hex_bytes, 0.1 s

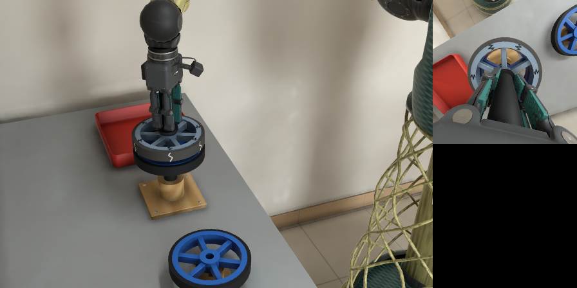R -115 634 1087, 0 100 0, -37 0 -93, 29. Camera 868, 0 55 84, 100 0 0

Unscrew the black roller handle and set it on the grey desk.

7FF7F77FE809813589D5B
